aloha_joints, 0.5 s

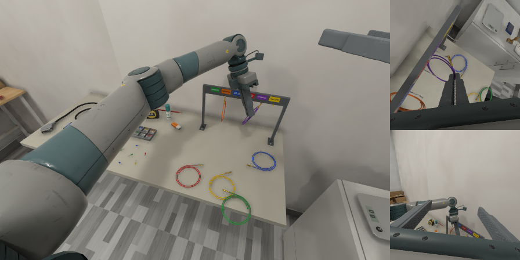R joints 58 31 -7 141 -118 84 35, 558 -138 554, 73 68 -7, 67 -74 -12, 128. L joints 85 10 -74 50 -80 88 -10, 754 -6 211, -12 -41 -90, -74 -57 36, 4. Torso joints 774. Camera 136 25 654, 70 23 -68, 31 -95 0
[1.479, 0.173, -1.293, 0.866, -1.402, 1.535, -0.183, 0.03, 1.019, 0.549, -0.116, 2.456, -2.059, 1.462, 0.614, 1.00, 0.774]

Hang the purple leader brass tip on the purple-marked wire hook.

[1.480, 0.136, -1.296, 0.768, -1.407, 1.535, -0.245, 0.05, 1.019, 0.549, -0.115, 2.456, -2.059, 1.462, 0.614, 1.00, 0.774]
